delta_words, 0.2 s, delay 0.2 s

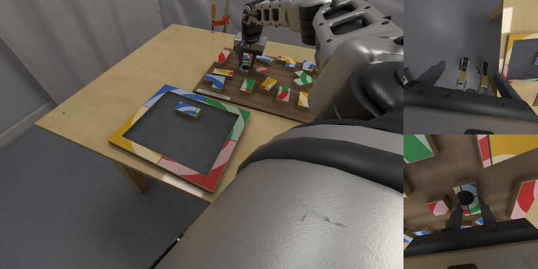R 189 397 696, 10 97 23, -92 0 40, 38. L -327 120 87, 0 100 0, 70 0 72, 110. Base. Head -46 52. Camera 1188, 0 78 62, 100 0 0

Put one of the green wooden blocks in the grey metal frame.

R left 9 up 33 near 15 tipaway 1 cw 4 close 37 E501500
